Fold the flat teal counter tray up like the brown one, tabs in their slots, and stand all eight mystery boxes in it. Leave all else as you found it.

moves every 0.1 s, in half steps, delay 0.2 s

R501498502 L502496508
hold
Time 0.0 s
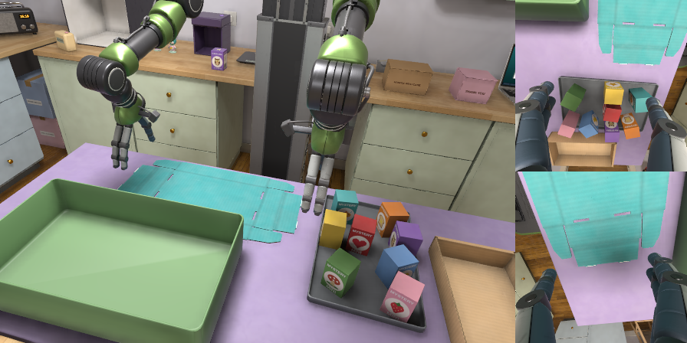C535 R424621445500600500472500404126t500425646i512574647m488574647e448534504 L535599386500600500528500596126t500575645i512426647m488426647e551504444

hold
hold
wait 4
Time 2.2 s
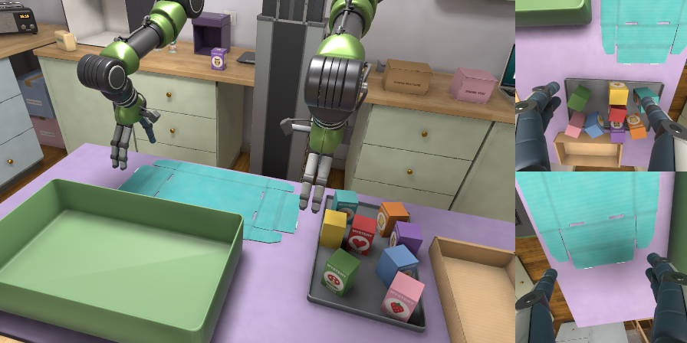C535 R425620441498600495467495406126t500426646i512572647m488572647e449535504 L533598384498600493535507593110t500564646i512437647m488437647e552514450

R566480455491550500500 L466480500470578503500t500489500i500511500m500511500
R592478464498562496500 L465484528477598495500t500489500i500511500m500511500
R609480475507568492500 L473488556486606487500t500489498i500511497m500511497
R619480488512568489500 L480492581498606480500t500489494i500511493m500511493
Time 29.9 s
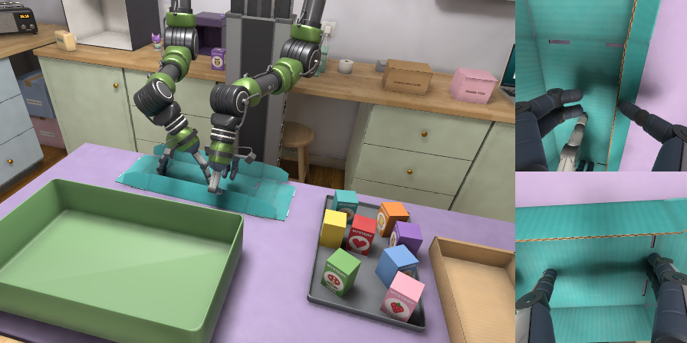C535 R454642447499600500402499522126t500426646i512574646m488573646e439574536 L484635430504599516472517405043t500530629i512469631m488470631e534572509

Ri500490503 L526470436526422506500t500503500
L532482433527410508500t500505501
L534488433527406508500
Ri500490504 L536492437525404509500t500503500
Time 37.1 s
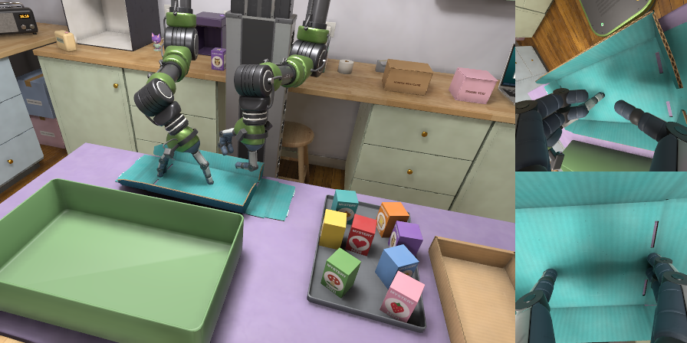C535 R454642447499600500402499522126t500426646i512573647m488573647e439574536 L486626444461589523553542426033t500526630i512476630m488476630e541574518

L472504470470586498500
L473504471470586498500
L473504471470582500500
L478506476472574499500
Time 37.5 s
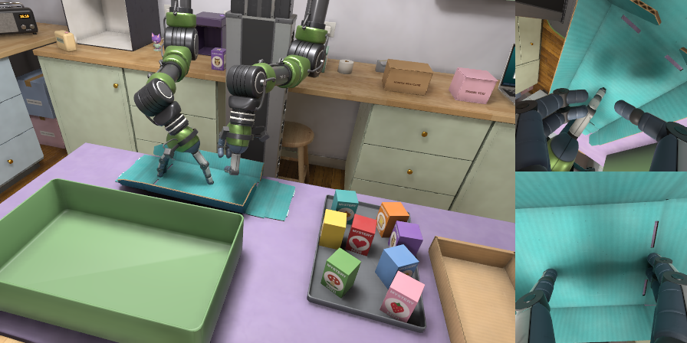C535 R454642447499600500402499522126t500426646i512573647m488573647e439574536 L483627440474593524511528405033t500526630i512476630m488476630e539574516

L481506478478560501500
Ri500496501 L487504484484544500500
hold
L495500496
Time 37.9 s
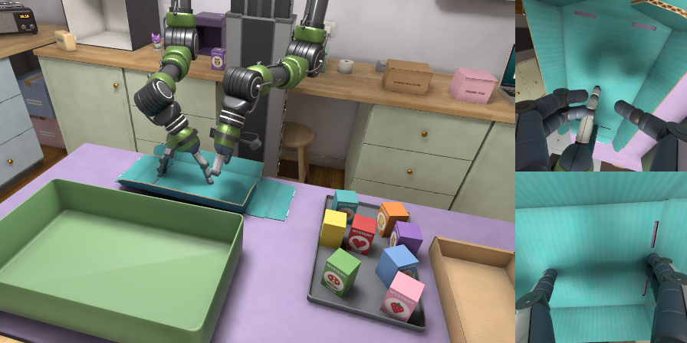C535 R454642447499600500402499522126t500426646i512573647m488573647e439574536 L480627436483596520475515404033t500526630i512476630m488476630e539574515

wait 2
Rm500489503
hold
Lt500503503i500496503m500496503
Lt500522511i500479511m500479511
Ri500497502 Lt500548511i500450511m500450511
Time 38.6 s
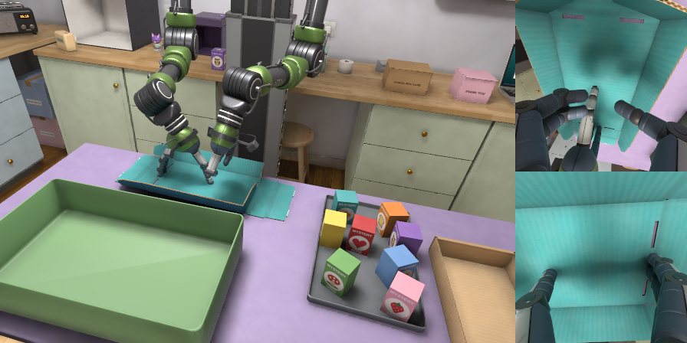C535 R454642447499600500402499522126t500426646i512573646m488573646e439574536 L479627435484597519471514405033t500526630i512476630m488476630e538574515

Lt500565499i500432498m500432498
Lt500555489i500441488m500441488
Li500465485m500465485
Lt500516490
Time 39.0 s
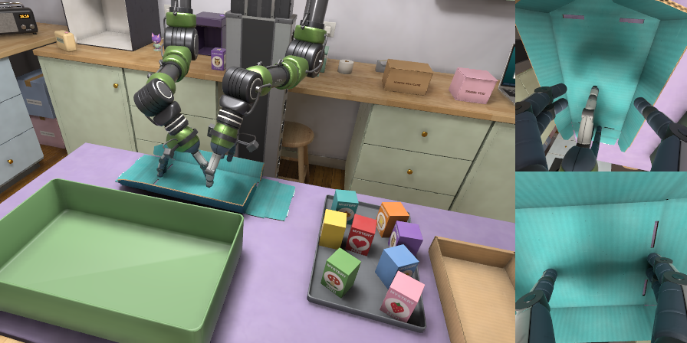C535 R454642447499600500402499522126t500426646i512573647m488573646e439574536 L479627435484597519471514405118t500567642i512432643m488433643e538574515

hold
Rt500508503i500497501m500490504
Rt500511501i500492500m500488501 L500510500t500501499
Rt500513500i500489500m500487500 L500528500
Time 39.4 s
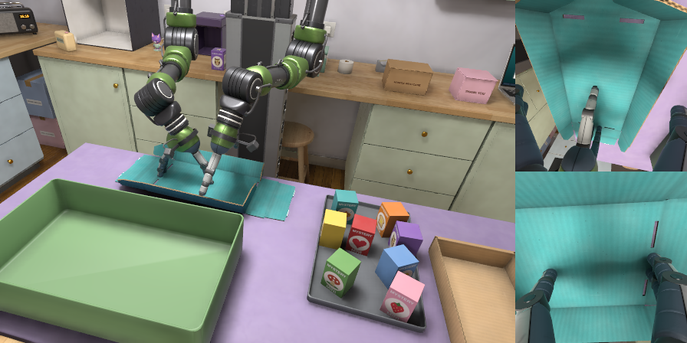C535 R454642447499600499402499522126t500426646i512573647m488573646e439574536 L479627435484597519471514405126t500603627i512398629m488399629e538574515

Ri500488500 L498544501
Rt500516502i500485502m500484502 L499548503
Rt500519503i500495502m500481503 L502538512
R499522507t500520503m500480503 L507522526
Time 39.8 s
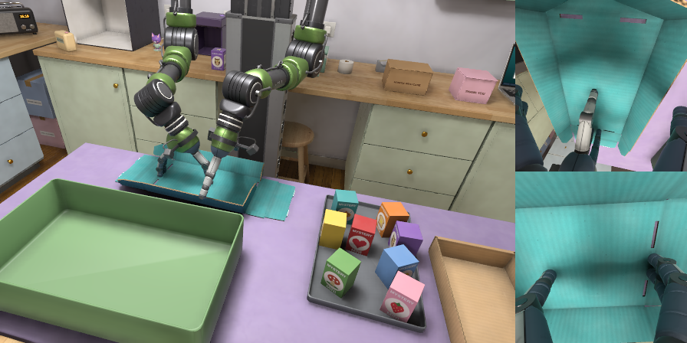C535 R454643447499600500403499522126t500426643i512572644m488572644e439574536 L479631435484597519471514405126t500603627i512397629m488399629e538574515

Rt500520503m500492503 L511510537
Rt500519503 L511500542496500500500
Rt500519503 L511504537494498501500
Rt500519503 L508514527490496503500t500498502
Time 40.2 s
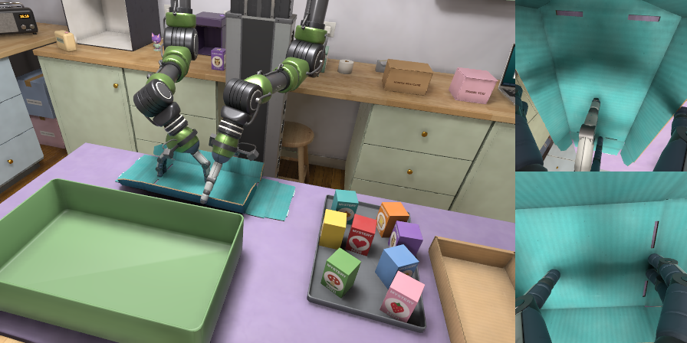C535 R454642447500600499403500523121t500434643i512573644m488572643e439574536 L480635439483597518471513405126t500605625i512397629m488399629e541575519

Rm500491504 L504520516487496505500t500497502
Rt500519503 L502524508484496504500t500497503
R496508509t500518502m500492503 L500524500488496502500t500496503
R496482509 L498522492492496502500
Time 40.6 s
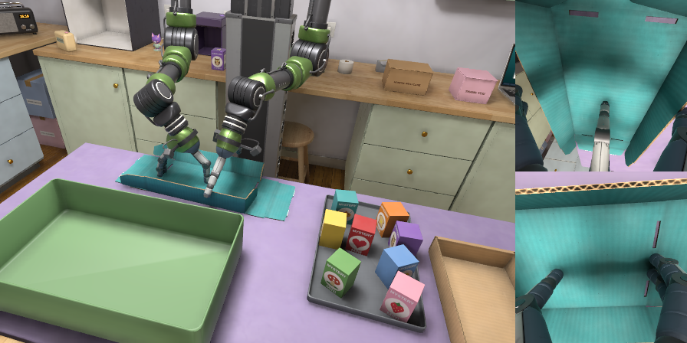C535 R455642447500600499403501523119t500438643i512574644m488573643e439574536 L481636443481598511472505404126t500604626i512397629m488399629e545575525

R497450506t500516500m500493503 L497520486
R499416503t500514493 L498522483500498500500t500498502
R496404497496486502500t500513487 L497524486i500504503
R489420492490464503500t500513486
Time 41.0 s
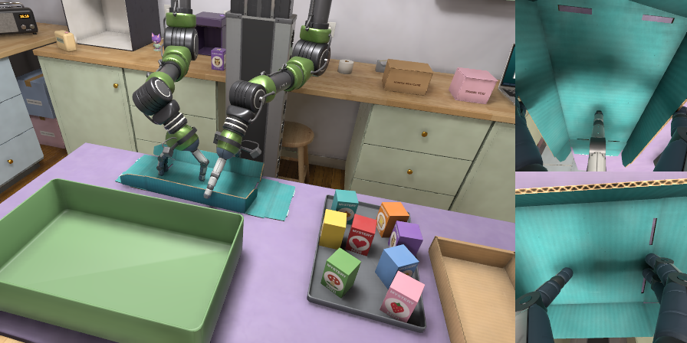C535 R454638448500600500403500522096t500454645i512568646m488566646e439574538 L480638441480598506473500404126t500601628i512394625m488396627e545575525

R478444485484440504500t500512491 Lt500498502i500507506
R472468479481424506500t500505498i500498501 Li500508506m500503502
R470482478478416505500t500506499i500486503m500488502 Li500507505m500502502
R468490479476412506500t500504499i500496501m500498500 Lt500496503
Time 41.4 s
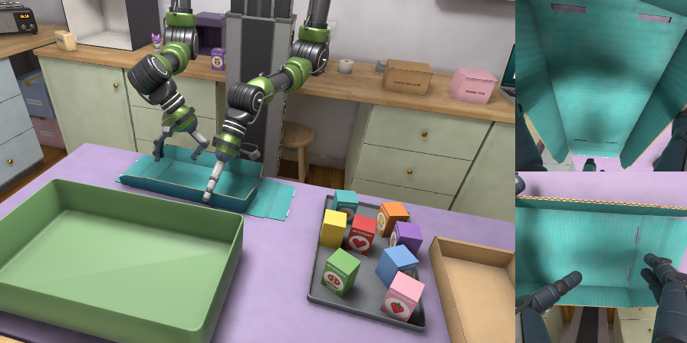C535 R452626447499600494400499502080t500469631i512568646m488565647e439574535 L480639439480598506474501404126t500605625i512396627m488397628e543575524

R469490472472414506500i500490499m500491499
R468488458466416509500i500493499m500492499 Lt500496504i500504503
R465486444461420512500i500491499m500491499 Lt500497502i500503502m500501500
R464486433456420515500i500489500m500489500 Lm500500499
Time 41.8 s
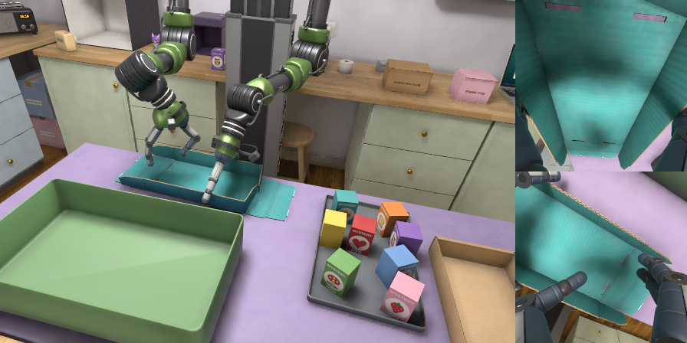C535 R447624443501598482408494461069t500473630i512560648m488560648e438573532 L480639439480598506474501404126t500603627i512399629m488398629e543575523

R461484432455418518500i500489499m500489497 Li500502502
R461484437456416519500i500489494m500488493 Li500502501
R460484447461412524500i500488489m500488488 Lt500499501i500501501m500497498
R463486457466408525500i500488485m500488486
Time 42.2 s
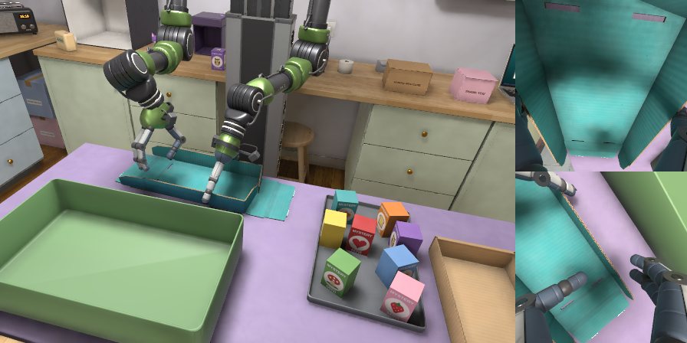C535 R441622431508591459439472426054t500474630i512546646m488544646e436571526 L480639439480598505474500404126t500601628i512399629m488400630e544575524

R464490472473406526500i500489489m500489490 Lt500501500m500497498
R466492484479404525500i500490494m500490495
R469496497485404522500t500508496i500497500m500497500
R471500509492402518500t500516491i500491496m500491496 Lt500495504m500501501
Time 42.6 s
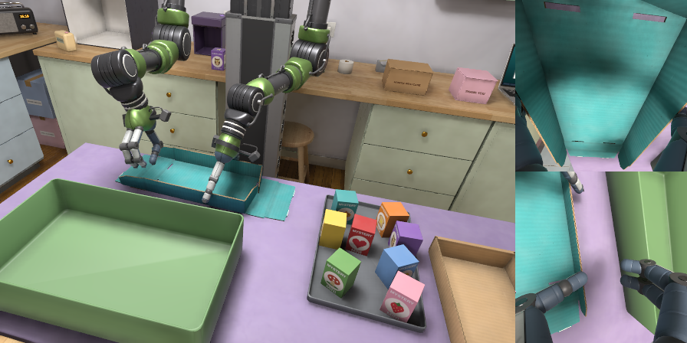C535 R435619424521584450486451414039t500474630i512531632m488530631e434569521 L480639439480598505474500404126t500605625i512398629m488397628e544575524

R474500519497404515500t500502499i500497499m500498499
R477502529503406510500t500494503 Lt500493505
R476500522500408509500
R473496505493410508500m500501501 Lt500496503i500502502
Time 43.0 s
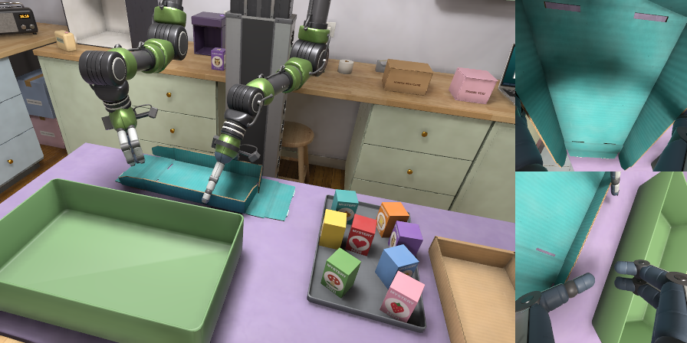C535 R430619425537584461536448423023t500483625i512524630m488523629e433568517 L480639439480598505474500404126t500604626i512398628m488398629e544575524

R470498491484412509500
R469500481479414507500 Lt500499500
R474516482481428506500 Lt500500499
R484536488487452505500 Lt500501499
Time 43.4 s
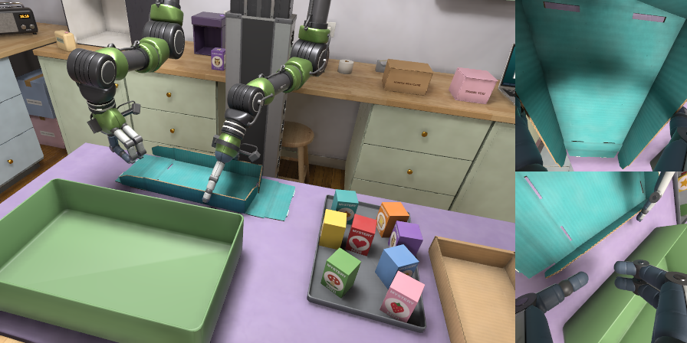C535 R426619426548585479571448452032t500475629i512524630m488525630e430566513 L480639439480598504474498404126t500600629i512396627m488398629e544575524

R493544495492474502500 Li500504503
R497534499 Lt500504498
Lt500503498i500505504
Lt500501499
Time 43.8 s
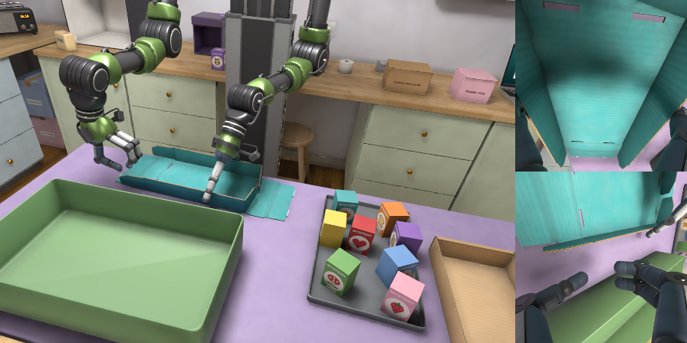C535 R424624424551585486581447477033t500475629i512524630m488525630e430565512 L480639439480598504474498404126t500601628i512397628m488398629e544575524

Lt500497502
Lt500496504
hold
Lt500497502
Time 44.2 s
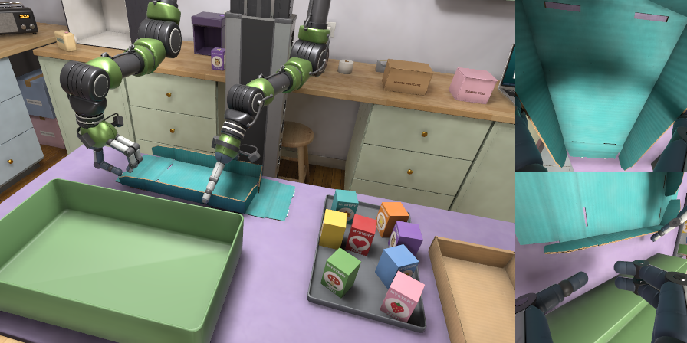C535 R423626424552585486582447478033t500475629i512524630m488525630e430565512 L480639439480598505474499404126t500604626i512398628m488398629e544575524

R501512502 L504516503
R502536504 L503520505t500495504i500503502
R503552514 L504528507
R506556531 L504532507
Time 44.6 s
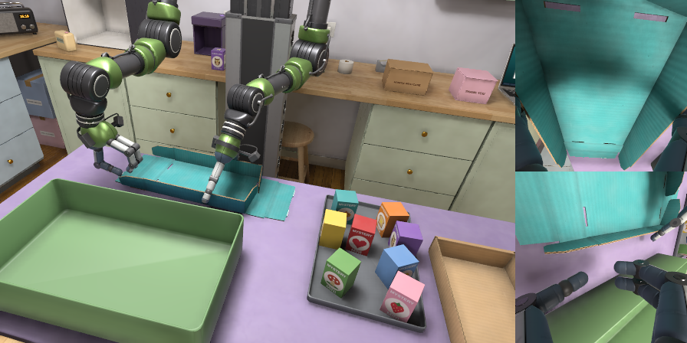C535 R424627424551585486582447478033t500475629i512524630m488525630e430565512 L480639439480598504474499404126t500603627i512397628m488397629e544575524

R513544550 L504534507
R520528566 Lm500501500
R535512572
R551504568
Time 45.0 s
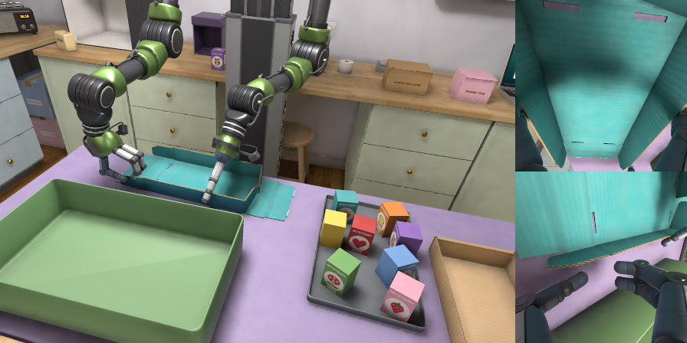C535 R425635430552585486582447478033t500475629i512524630m488525630e431567518 L480640439480598504474498403126t500603627i512397628m488397628e544575524

R567502552
R579502532
R584502504 Lm500498498
R583502480
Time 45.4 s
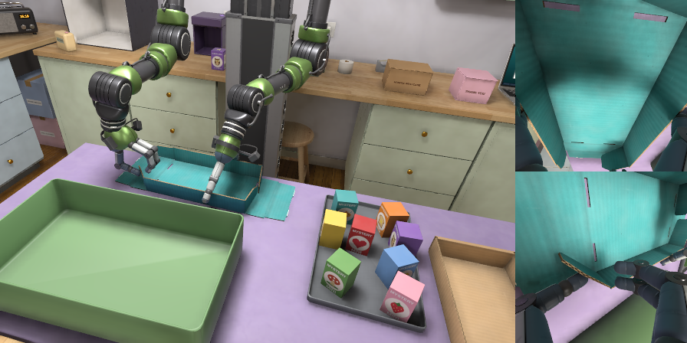C535 R433636440551585486582447478033t500475629i512524630m488525630e435572528 L480640439480598504474498404126t500603627i512397628m488399630e544575524

R572500461 Lm500497498
R555500450
R537500455500500500500 Lt500499501i500504503m500497498
R519500469
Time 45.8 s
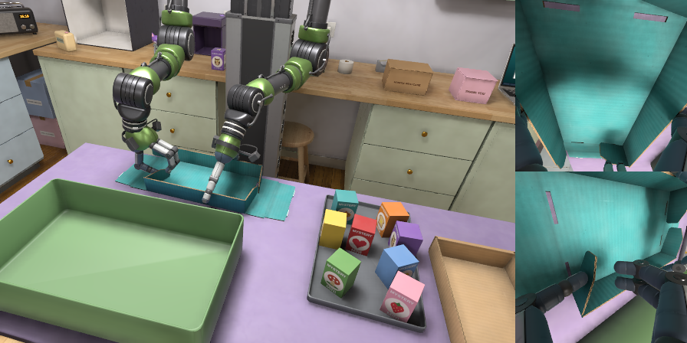C535 R445636438551585486582447478033t500474630i512524630m488525630e438571525 L480640439480598504474498404126t500603627i512397628m488398628e544575524

R508488486
R502468499 Lm500502501
R493450517 Lt500496503
R481446540 Lt500495504m500503502
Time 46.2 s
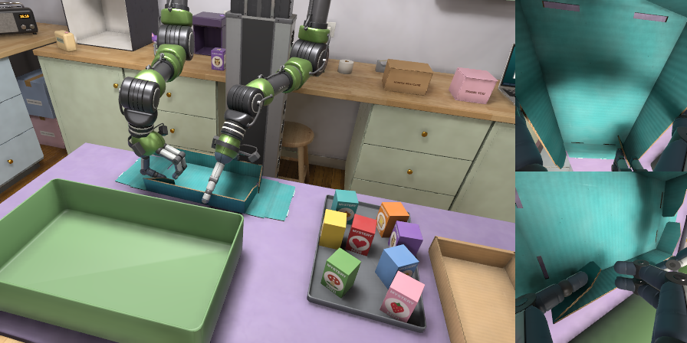C535 R449635433551585486582447478033t500474630i512524630m488525630e438570522 L480640439480598504474499404126t500605625i512397628m488395627e544575524

R465454562
R453470580
R455484597
R467494616 Lt500496503m500499499
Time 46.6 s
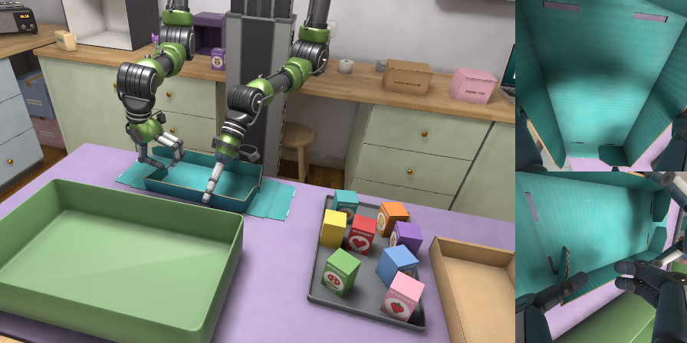C535 R445627440551585485582447478033t500474630i512524630m488525630e438572531 L480640439480598504474499404126t500604626i512397628m488399629e544575524

R482500630
R491502639 Li500505504
R495508637 Lt500496503
R496516630
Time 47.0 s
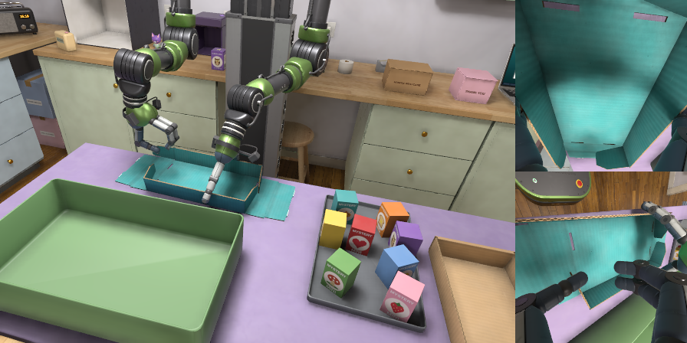C535 R440625456551585485582447478033t500474630i512524630m488525630e438575544 L480640439480598504474498404126t500603627i512397628m488398629e544575524

R495536600
R495558557 Lm500498499
R490562503
R483546457 Lt500497502m500499499
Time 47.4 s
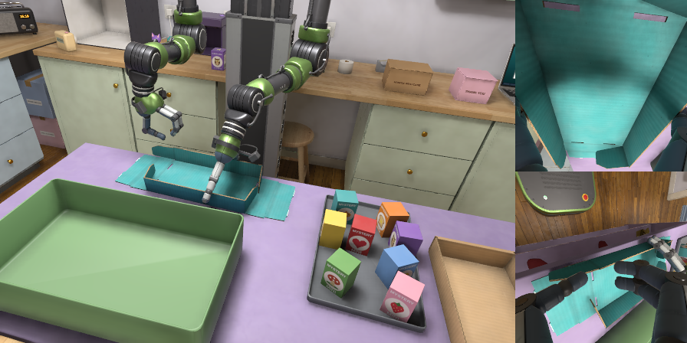C535 R439629478551585485582447478033t500474630i512524630m488525630e443574567 L480640439480598504474498404126t500602627i512397628m488398629e544575524

R483524423
R495508407 Lt500498502
R517502406 Lm500501500
R543500415
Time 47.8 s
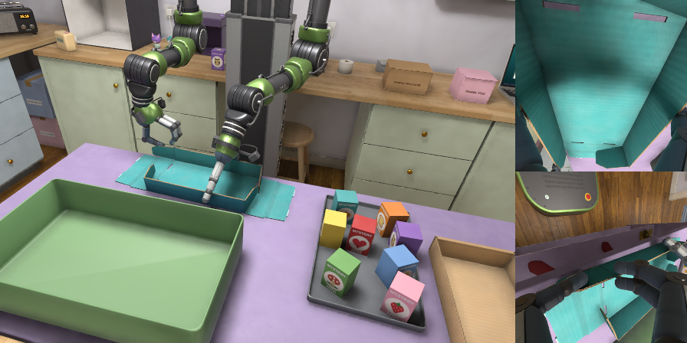C535 R437635472551585486582447478033t500474630i512524630m488525630e441575558 L480640439480598504474498404126t500602628i512397628m488397628e544575524

R565500435
R584500461 Li500506505
R586500487
R581500506 Lm500497498
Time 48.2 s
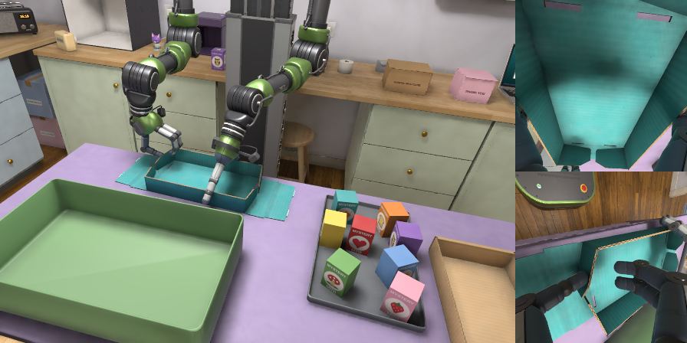C535 R443636460551585486582447478034t500474630i512524630m488525630e439575548 L480640439481598505474500404126t500604626i512397628m488400630e543575524

R559502516 Lt500495504
R534502513 Lm500497498
R515488506 Lm500499499
R501464497
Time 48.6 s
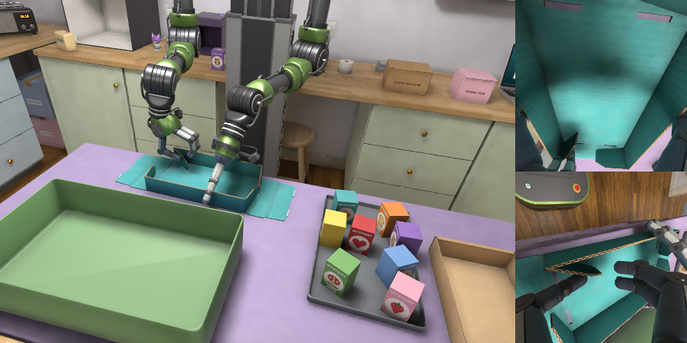C535 R455636461551585486582447478033t500474630i512524630m488525630e440575550 L480640439481598505474500403126t500603626i512397627m488396628e543575523

R481446485 L503526505i500507506m500501500
R455444472 Li500508506
R427456462501500502500 L503520505t500498502
R403476460504500507500 L503510505m500498499
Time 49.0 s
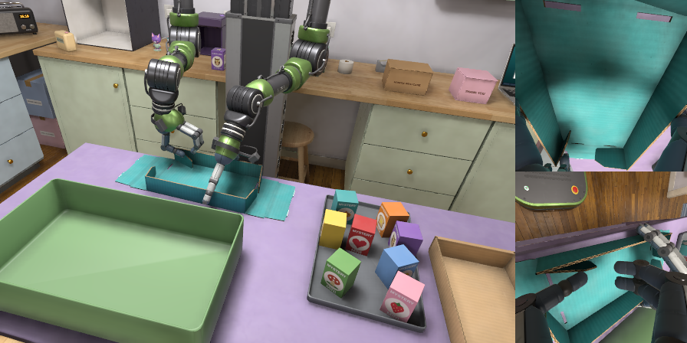C535 R455630460551585486582447478033t500474630i512524630m488525630e440575549 L480641439481598506474500403126t500602628i512396627m488398629e543575523

R386496471506500515500 L503500505t500498502
R380512488506500524500 L502492504t500497502m500498498
R380520506508500532500 L502488504m500501500
R384522517510500535500
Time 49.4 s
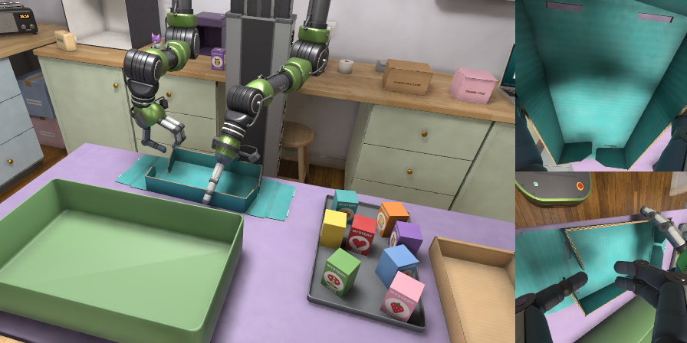C535 R439627454547587487584451477033t500474630i512524630m488525630e438575542 L480640439481598506474501404126t500603626i512399630m488396628e544575524

R393522522510500535500 Li500504503
R410520519507500530500 Lt500501500i500502502m500498499
R435516515505500522500 L501504502t500502499
R464508508503500514500 L500512500t500502499i500500501
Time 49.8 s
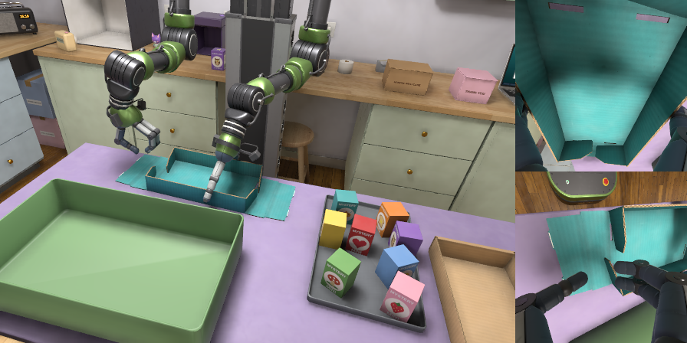C535 R421630456531595492591468475033t500474630i512524630m488525630e437574540 L480639440480598506474500404126t500600629i512401631m488400630e544575525

R484504504 L500520500i500500501
L501524502i500501501
L501528502t500498501
L502530504m500501500
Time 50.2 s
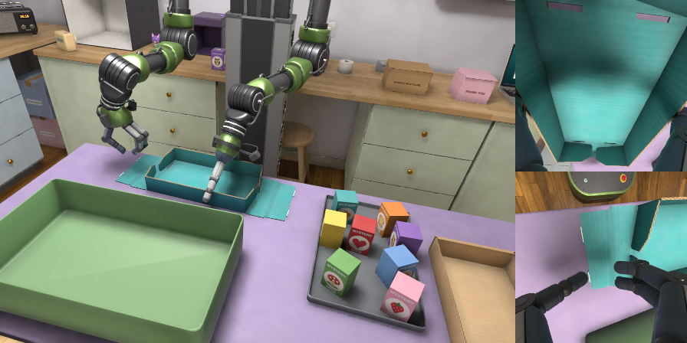C535 R414632457524597494593475474033t500474630i512524630m488525630e437574540 L480640439480598505474500404126t500604626i512397628m488397628e544575525

Lt500496503
L503528505i500506505m500502501
hold
Li500507506
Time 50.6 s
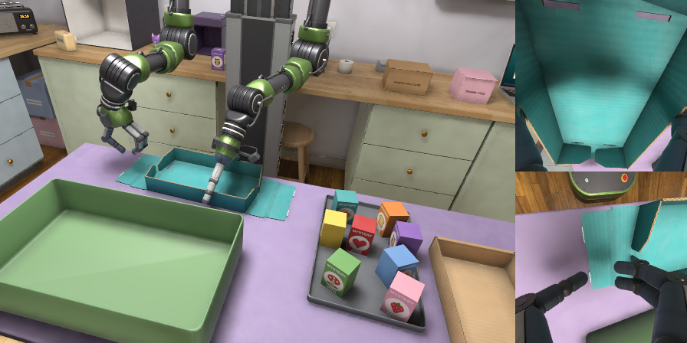C535 R414632458523597494594476475033t500474630i512524630m488525630e437574540 L480640439480598505474500403126t500602627i512395627m488398629e543575524

hold
R500500500 Lt500501499i500508506
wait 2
Li500508506m500499499
R500502496
Lm500498499
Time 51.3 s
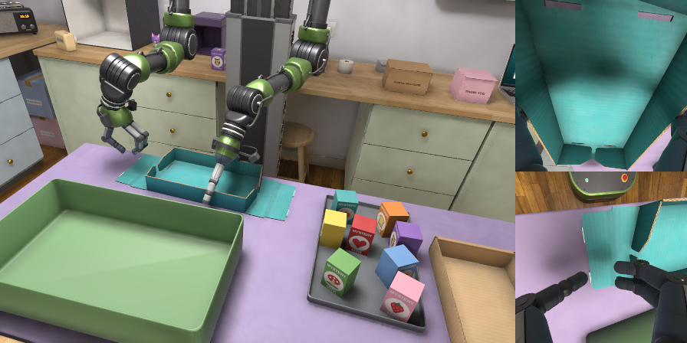C535 R414632458523597494594476475033t500474630i512524630m488525630e437574540 L480641439481598506474501404126t500603627i512397628m488399629e543575523

Lt500501499
Lm500499499
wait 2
R500524500502500504500 Lm500501500
R501550502502502508500
R502568504504502511500
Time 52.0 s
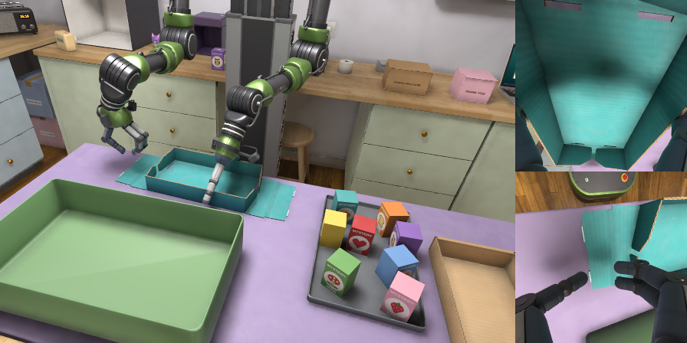C535 R414632457523597494594476475033t500474630i512524630m488525630e437574540 L480641440481598507474501404126t500603626i512397628m488398628e543575523

R505570504503502510500
R507556501502500508500 Lm500497498
R514538497
R521522493 Lm500497498
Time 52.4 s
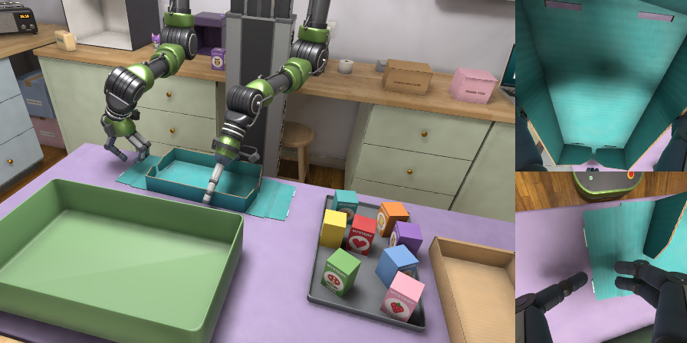C535 R414641458519598495594481473033t500474630i512524630m488525630e437574540 L480641440481598507474501404126t500604626i512398628m488400630e543575523

R526508493 Lt500499500m500499499
R524496494499500498500 Lt500499501
R518484495499500494500 Lm500501501
R514474497498500488500 Lm500501501
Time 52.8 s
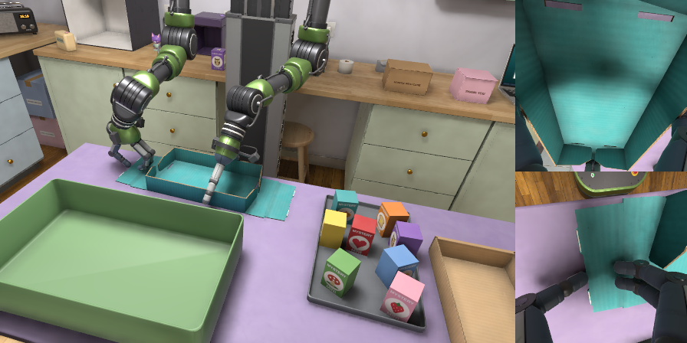C535 R417645457516599495595483474033t500474629i512524630m488525630e438574539 L480641439481598506474501404126t500602627i512398628m488396627e543575523

R511464496495500482500
R516460496494500481500t500505498 Lm500502501
R521460493495500478500t500507498
R527464492495500478500 Lm500502501
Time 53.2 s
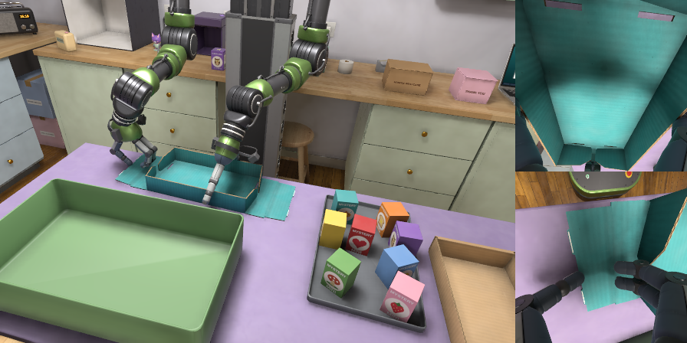C535 R418642457521598494594478474038t500469631i512524630m488525630e437574540 L480641440481598507474502404126t500604626i512398628m488396628e543575523

R534470491495500478500t500510497 Lt500497502
R539476488495500478500t500512497 Lm500499499
R543486488496500480500t500513496
R535496490496500484500t500513497 Lt500498501m500498498
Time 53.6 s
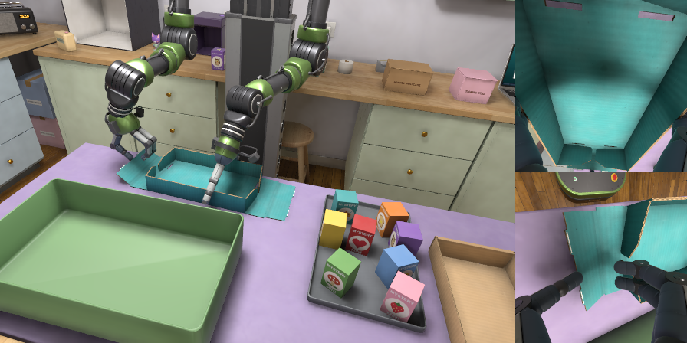C535 R421634456532594490591466474039t500468631i512524630m488525630e437574540 L480641440481598507474502404126t500603626i512398628m488400630e543575523

R521504493t500508499 Lt500499501
R490506503t500502501 Li500507506
R460506510t500495502 Lm500498498
R441514516500500500500t500493502 Li500507506m500497498
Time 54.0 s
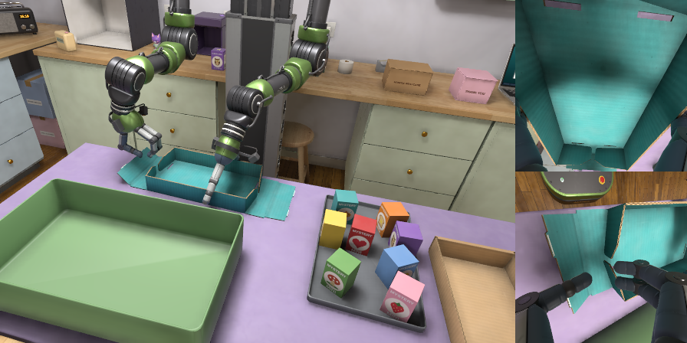C535 R426633455539591489588459475026t500482627i512524630m488525630e437574541 L480641439481598507474501404126t500603627i512397628m488399629e543575523

R437524518502500504500t500494502 L504524503
R450536513
R472546506501500506500 Li500509507
R499544498501500506500 Lm500501501
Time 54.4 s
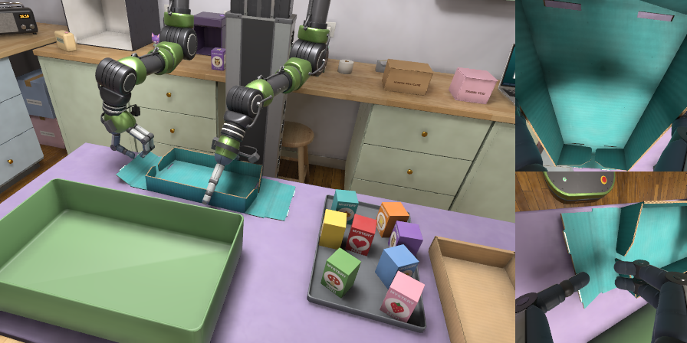C535 R418636457539591489588459475032t500475629i512524630m488525630e436574541 L480641439481598507474501404126t500604626i512396627m488395627e543575523

R521536493 Li500510508m500502501
R537524489 Lm500502502
R545512487 Li500510508
R547506486 Lt500497502m500501501
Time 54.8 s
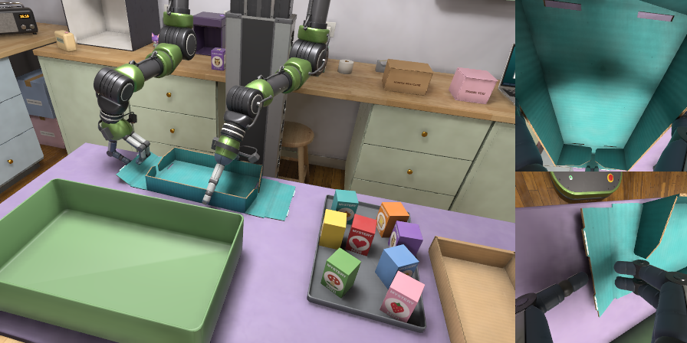C535 R417642457537592489589462475032t500475629i512524630m488525630e436574540 L480641439481598507474502404126t500604626i512396627m488397628e543575523

R545500487
R534488488499500494500 Lm500503502
R525476491498500488500 Li500511508
R519466494495500482500
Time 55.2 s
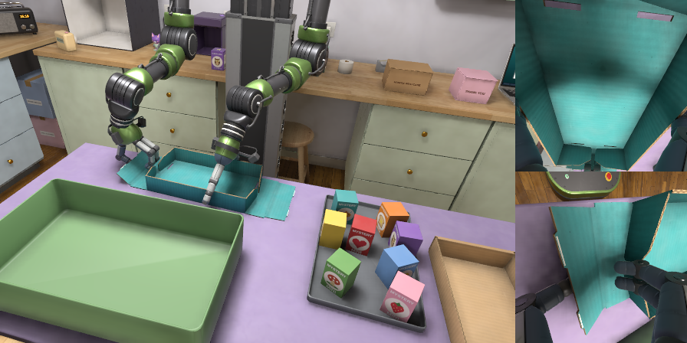C535 R424643455536593490589462475033t500473630i512524630m488524630e437574540 L480641439481598507474501404126t500602628i512396627m488396627e543575523

R519460494493500479500 Lt500500501i500512509
R521456493492498477500 Lt500500501
R525456491494498476500t500506498 Lt500498502
R528458489494498476500
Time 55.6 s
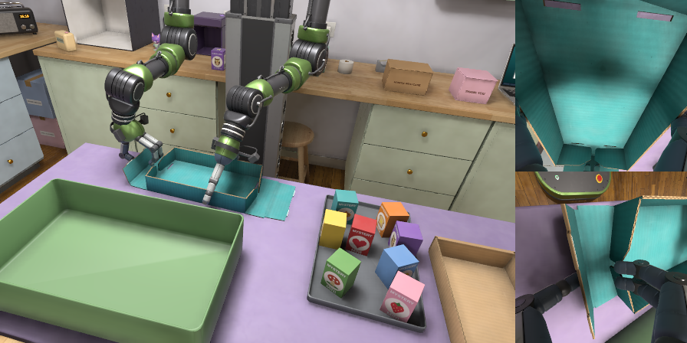C535 R427638455545589487585453476037t500471631i512524630m488524630e437574541 L480641440481598507474502404126t500606624i512397628m488398629e543575523

R533462489493500474500t500507497 Lt500491508
R536466487493500474500t500508497 Lt500490509
R543472488494500476500t500507498 Lt500491507i500511508
R549480485494500481500
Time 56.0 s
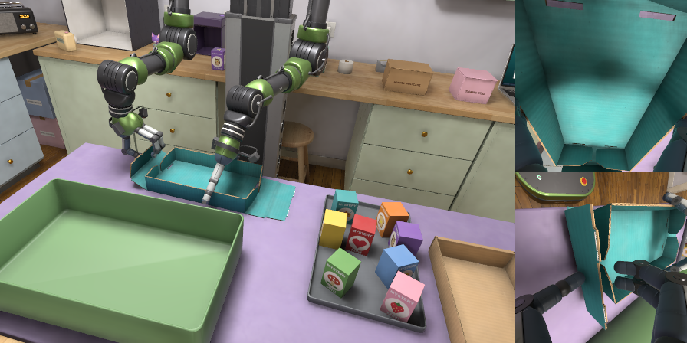C535 R431632454554583484579443478035t500472630i512524630m488524630e436574541 L480641440481598507474502404126t500606624i512398628m488399629e543575523

R550486484497500486500t500502501
R539490488
Rt500500502 Li500511508m500499500
Rt500499501 Lt500496503
